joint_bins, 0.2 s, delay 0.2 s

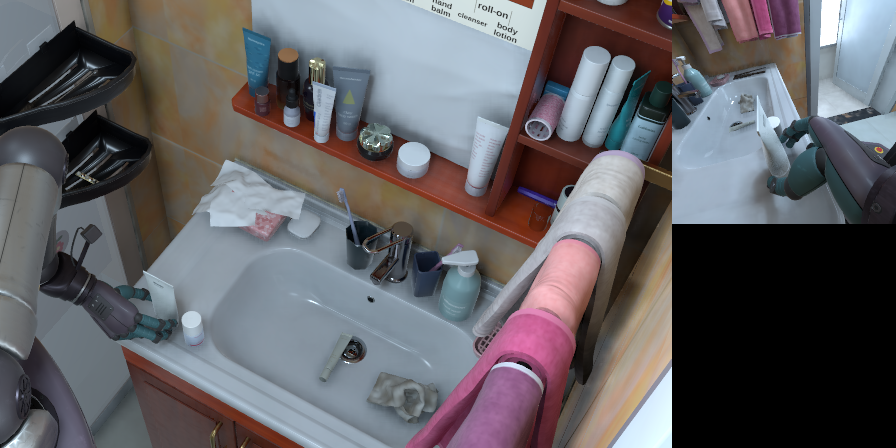R joints -58 93 14 75 108 -72 51, 371 282 161, 71 -3 -70, -4 -100 0, 53, tips 15 13 124, 23 81 126, 6 81 125, -10 40 67, -22 39 60. Torso joints 938. Camera 113 -543 1542, 37 47 -80, 82 -57 4

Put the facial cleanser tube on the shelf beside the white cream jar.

128 128 128 128 128 128 128 142 128 128 128 128 128 128 128 128 128 128 128 128 128 128 128 128
